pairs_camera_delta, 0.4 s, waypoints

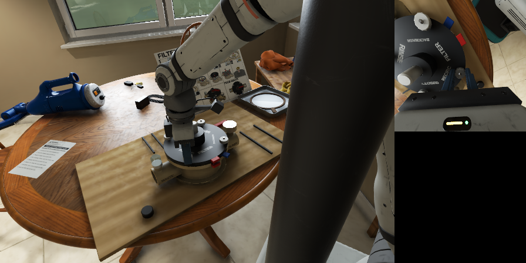R -26 65 615, 9 82 57, 8 56 -82, 24. Base. Camera 529, -10 -81 -57

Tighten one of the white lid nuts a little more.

position x=+0 y=+0 z=+0 rotation rx=+0.0 ry=+0.3 rz=+0.2 grip=+13 | base forward=+0 left=+0 turn_left=+0.0
